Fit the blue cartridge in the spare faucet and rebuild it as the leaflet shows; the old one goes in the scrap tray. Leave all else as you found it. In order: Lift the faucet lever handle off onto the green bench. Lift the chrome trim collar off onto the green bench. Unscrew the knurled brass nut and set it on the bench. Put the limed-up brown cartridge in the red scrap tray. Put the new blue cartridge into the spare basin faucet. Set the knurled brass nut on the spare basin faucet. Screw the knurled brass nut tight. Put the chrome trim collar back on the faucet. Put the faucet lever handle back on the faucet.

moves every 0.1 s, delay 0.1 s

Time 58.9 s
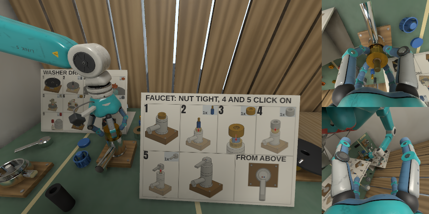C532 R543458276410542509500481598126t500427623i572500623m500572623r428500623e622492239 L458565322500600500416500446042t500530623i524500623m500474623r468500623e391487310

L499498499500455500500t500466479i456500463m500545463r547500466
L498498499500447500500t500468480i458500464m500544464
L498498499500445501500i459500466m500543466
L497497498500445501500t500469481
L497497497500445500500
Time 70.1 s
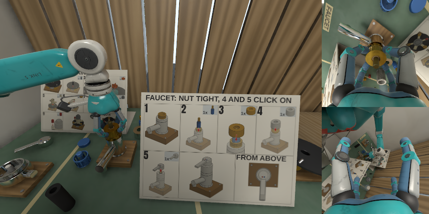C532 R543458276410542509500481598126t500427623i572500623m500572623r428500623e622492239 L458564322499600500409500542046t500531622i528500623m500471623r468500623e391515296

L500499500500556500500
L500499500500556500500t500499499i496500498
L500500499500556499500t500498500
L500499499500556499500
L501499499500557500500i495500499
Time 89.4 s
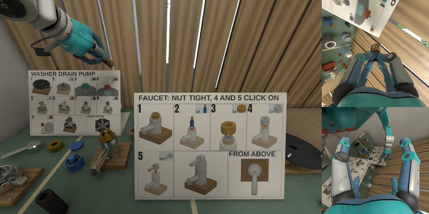C532 R543458276410542509500481598126t500427623i572500623m500572623r428500623e622492239 L449515353516557581407480532005t500508622i507500622m500489623r488500622e372495292

R501499500 Lt499478484i469498473m498535470r531498475 B500496444
L501499500t499478484i469498473m498535470r531498475 B500495436
Lt499478484i469498473m498535470r531498475 B500493430
Lt499478484i469498473m498535470r531498475 B500491426
Lt499478484i469498474m498535470r531498475 B500489422
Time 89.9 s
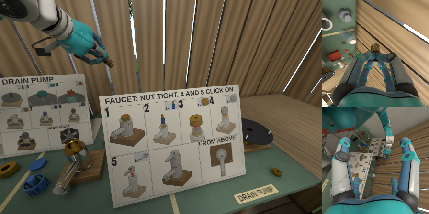C532 R543458276410542509500481598126t500427623i572500623m500572623r428500623e622492239 L449515353516557580407480532005t500508622i507500622m500489623r488500622e372495292

R500499499 L500498500t499479484i469498473m498535469r531498474 B501487419
L501498500t499479484i469498473m497535469r531498474 B502484418
Lt499479484i469498473m497535469r531498474 B502482421
Lt499479484i469498473m497535469r531498474 B502480426
Lt499479485i469498474m497535469r531498475 B502477432
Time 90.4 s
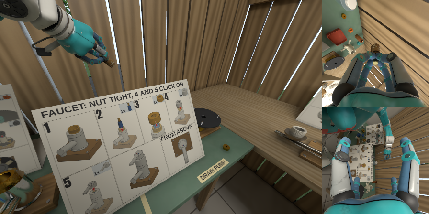C532 R543458276410542509500481598126t500427623i572500623m500572623r428500623e622492238 L449514354516557580407480532005t500508622i507500622m500489623r488500622e372495292

L499499499t499479485i469498474m497535469r532498475 B502475440
Lt499479485i469497474m497535469r532497475 B501473445
Lt499479485i469497474m497535469r532497475 B500471450
Lt499479484i469497474m497535468r532497474 B500469457
Lt499479484i469497474m497535468r532497474 B500467463
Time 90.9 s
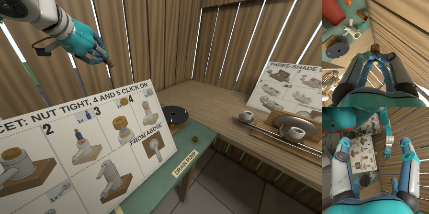C532 R543458276410542509500481598126t500427623i572500623m500572623r428500623e622492239 L449515353515557580407480532005t500508622i507500622m500489623r488500622e372495292

Lt499479484i469497474m497535468r532497474 B499465474
L499499499t499479484i469497474m497535468r532497474 B498464485
Lt499479485i470497474m497536468r532497474 B498464490
Lt499479485i470497474m497536468r532497474
Lt499479485i470497475m497536468r532497474
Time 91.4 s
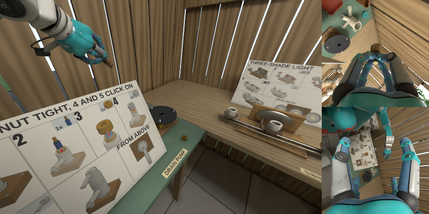C532 R543458276410542509500481598126t500427623i572500623m500572623r428500623e622492238 L449514353516557580407480532005t500508622i507500622m500489623r488500622e372495292

Lt499479485i470497475m497536468r532497474
R499499500 Lt499479485i470497475m497536468r532497474
Lt499479485i470497475m497536468r532497474
Lt499479485i470497475m497536468r532497474
Lt499479485i470497475m497536468r532497474
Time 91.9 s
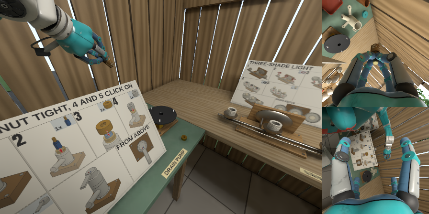C532 R543458276410542509500481598126t500427623i572500623m500572623r428500623e622492238 L449514353516557580407480532005t500508622i507500622m500489623r488500622e372495292

Lt499479485i470497475m497536468r532497474
Lt499479485i470497475m497536467r532497474
Lt499479485i470497475m497536467r532497474 B500500500
L500505499498500500500t498479485i470497475m497536467r532497474
L501515500495500501500t498479485i470497475m497536467r532497473
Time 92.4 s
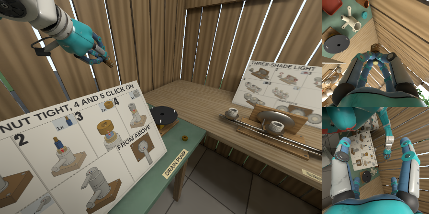C532 R543458276410542509501481598126t500427623i572500623m500572623r428500623e622492238 L449516353516558580407481532005t500508622i507500622m500489623r488500622e372495291

R501499497 L504525500491501502500t498479485i470497475m497536467r532497473
L505534498486501503500t498479485i470497475m497536467r532497473
L503543501480500504500t498479485i470497476m497536467r532497474
L500548505475500505500t498479485i470497475m497536466r532497473e516507512
L497548508472500505500t498478484i469497473m497538464r534497471
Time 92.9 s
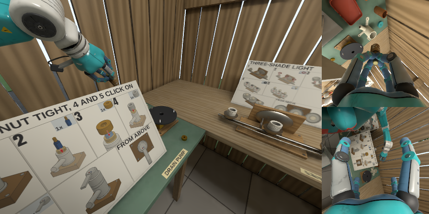C532 R544458276410542509500481598126t500427623i572500623m500572623r428500623e622492238 L450537354511580558409485538005t500508622i507500622m500489623r488500622e378501295

R499498499 L494545510472500505500t498475481i465497468m497540459r537497466
L490544512472500505500t498473477i463497462m497542453r539498460
L486546516472500505500t498472475i462498460m498542450r540498458
L487545514475500505500t498472476i462498460m498542450r540498458
R500499500 L491542508481500504500t498472476i462498460m498542451r540498458
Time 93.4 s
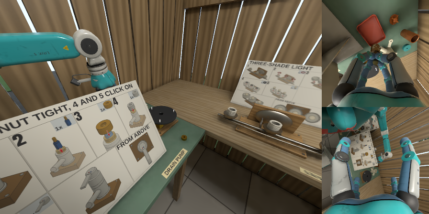C532 R543458276410542509500481598126t500427623i572500623m500572623r428500623e622492238 L445562360502599512409497542004t500507622i507500622m500489622r489500622e392505303

L494534503488500502500t498472476i462498460m497542453r540498458
L497525500494500501500t498472476i462497460m497542452r540498457
R499499499 L499514500t498472477i462497461m497542452r540498458
Lt498477482i467497470m497539461r536497467
Lt498480486i471496476m496535468r532497473
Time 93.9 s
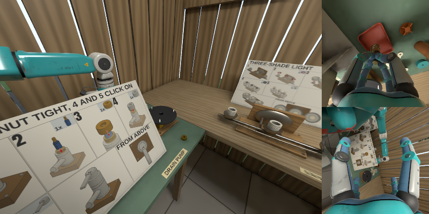C532 R543458276410542509500481598126t500427623i572500623m500572623r428500623e622492238 L443575361500600500409500542004t500507622i507500622m500489623r489500622e399509305

Lt498480486i471496476m496537465r533496473
Lt498480486i471496476m496537465r533496473
L500504499t498480486i471496476m496537465r533496473
L500513499t498480486i471496477m496537465r533496473
L500517499t498480486i471496477m496537465r533496473
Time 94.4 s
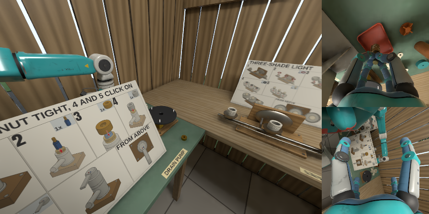C532 R543458276410542509500481598126t500427623i572500623m500572623r428500623e622492238 L443577361500600500409500542005t500508622i507500622m500489623r488500622e399510304

L499515500t498480486i471496477m496537465r533496473
L500511500t498480486i471496477m496537465r533496473
L500508499t498480486i471496477m496537465r533496473
L500505499t498480486i471496477m496537465r533496473
Lt498480486i471496477m496537465r533496473
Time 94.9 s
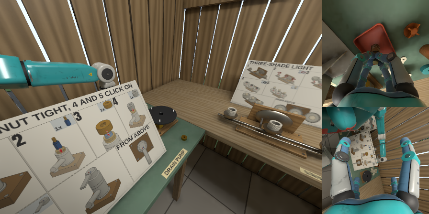C532 R543458276410542509500481598126t500427623i572500623m500572623r428500623e622492239 L443583361500600501409500542005t500508622i507500622m500490622r488500622e402512304

Lt498477483i468496472m496539460r536497468
Lt498474479i465497466m497541454r538497462
Lt498473477i463498463m498542450r540498459
Lt499486491i479498486m498526482r523498485
Lt500501500i500500501m500500501r500500501
Lt500502500i502500500m500499500r499500500
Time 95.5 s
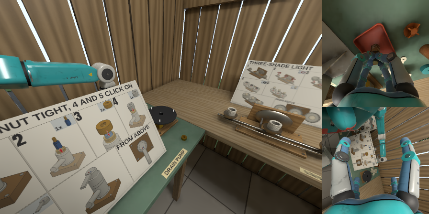C532 R543458276410542509500481598126t500427623i572500623m500572623r428500623e622492239 L443583361500600501409500542006t500509622i508500623m500489623r488500623e402512304

Lt500503500i503500500m500497500r498500500
Lt500503500i503500499m500497499r497500499
Lt500509500i511500499m500491499r491500499
Lt500511501i514500500m500490500r488500500
Li511500501m500492501r492500501
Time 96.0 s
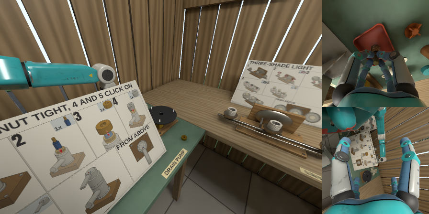C532 R543458276410542509500481598126t500427623i572500623m500572623r428500623e622492238 L443584361500600500409500542023t500518623i517500622m500481622r480500622e402513304

Li506500501m500496501r497500501
hold
L500492499
L499483499r501500500
L499470499504500499500
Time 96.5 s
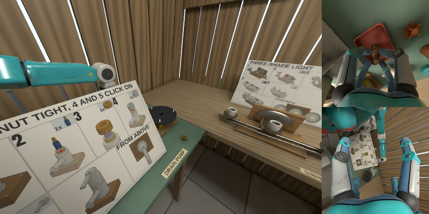C532 R543458276410542509500481598126t500427623i572500623m500572623r428500623e622492238 L443581360500600500409500542031t500522623i522500623m500478623r477500623e401511304

L499459497509500498500
L502453494516500497500
L506451491523500496500
L508451491527499495500
L509453493529499494500
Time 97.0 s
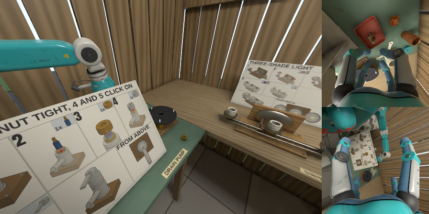C532 R543458276410542508500481598126t500427623i572500623m500572623r428500623e622492238 L446557359506594533409492541031t500522623i522500623m500478623r477500623e384504299

L509454496529500494500
L508454499528500494500
L507454501526500495500
L505456501524500496500
L503462501518500496500
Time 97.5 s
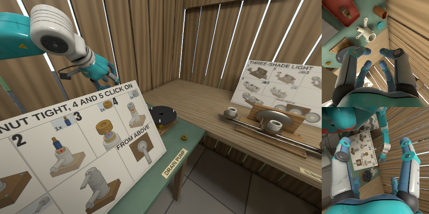C532 R543458276410542508500481598126t500427623i572500623m500572623r428500623e622492238 L450533359514566573408482534031t500522623i522500623m500478623r477500623e376502292

L502471501512500497500
L502482501506500499500
L501492501
L500497500501500500500
hold
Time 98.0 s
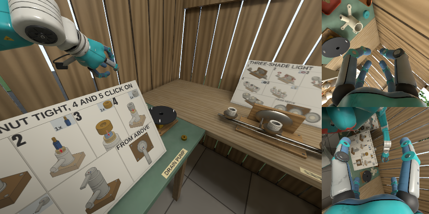C532 R543458276410542509500481598126t500427623i572500623m500572623r428500623e622492238 L451524360516557580407480532031t500522623i522500623m500478623r477500623e375502292

hold
hold
L500499500 B500499503
B500499510
B500500521
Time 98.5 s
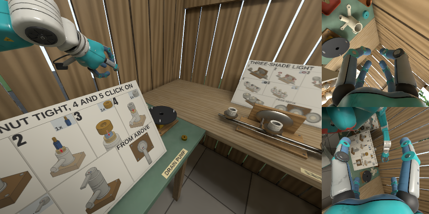C532 R543458276410542509500481598126t500427623i572500623m500572623r428500623e622492238 L451524360516557581407480532031t500522623i522500623m500478623r477500623e375502292

R498498498 B500500532
L498499498 B500501541
R499499500 B500502549
L499499500 B500503558
B500505565
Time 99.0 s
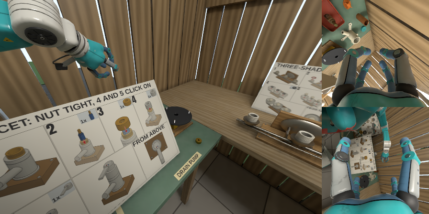C532 R543458276410542509500481598126t500427623i572500623m500572623r428500623e622492239 L451525360516557581407480532031t500522623i522500623m500478623r477500623e375502292

B501507570
R499499500 L499499500 B501509575
B501510578
L499499500500499500500 B501513579
L500498499 B501515577
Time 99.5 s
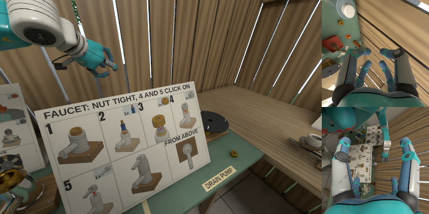C532 R543458276410542508500481598126t500427623i572500623m500572623r428500623e622492239 L450524360516557581407480532031t500522623i522500623m500478623r477500623e375502292

R500499500 B501518575
B501520571
B501522568
B501525559
B500527553
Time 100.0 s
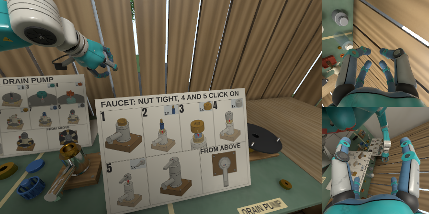C532 R543458276410542509500481598126t500427623i572500623m500572623r428500623e622492239 L450524360515557581407480532031t500522623i522500623m500478623r477500623e375502292

B500529544
L501499500 B499531538
R500499499 B499532529
B498534521
B498535511
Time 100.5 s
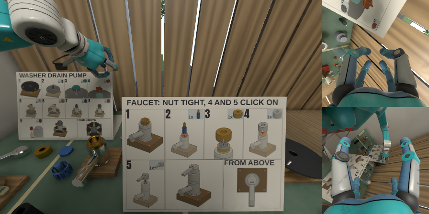C532 R543458276410542508500481598126t500427623i572500623m500572623r428500623e622492239 L450525360515557581407480532031t500522623i522500623m500478623r477500623e375502292

L501498499500501500500
hold
hold
hold
hold
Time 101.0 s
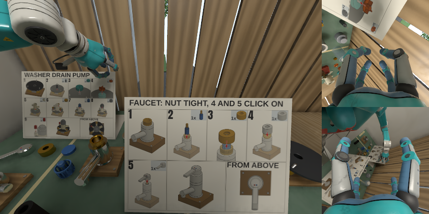C532 R543458276410542509500481598126t500427623i572500623m500572623r428500623e622492239 L451524360516557580407480532031t500522623i522500623m500478623r477500623e375502292

L507504496498503505500 B500500500
L515509492495507510500
L523517494492512516500
R498499500500499500500 L521523494489516521500
L518526495487521524500
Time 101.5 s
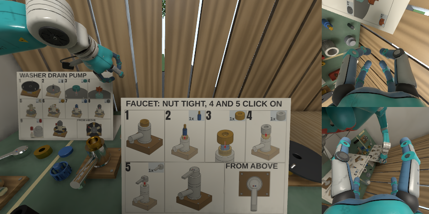C532 R543458276410542508500481598126t500427623i572500623m500572623r428500623e621492239 L458532357514569571420465549031t500522623i523500623m500478623r477500623e382502298

L520528499485525525500
L520530503483527524500
R501499500500501500500 L516531503483529522500
L511532501483531520500
R499498497 L508532499482532517500
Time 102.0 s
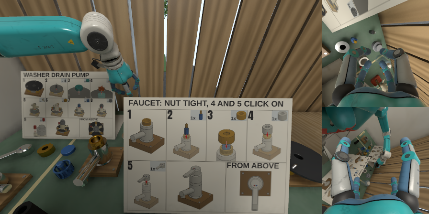C532 R542458276410543508500481598126t500427623i572500623m500572623r428500623e622492239 L467550358508591541473462589031t500522623i523500623m500478623r477500623e396498308

L505534498481533515500
R501499499 L501536498482533512500
L495536497483530509500
L491533496485526506500
L490527496489520504500
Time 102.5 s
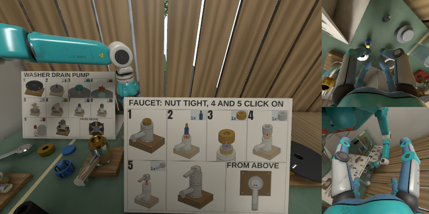C532 R543458276410542509500481598126t500427623i572500623m500572623r428500623e622492239 L466569356502600507531493595031t500522623i523500623m500478623r477500623e407500312

L491519497493513502500
L495509498497506501500
L498502499499502500500
L499499499
hold
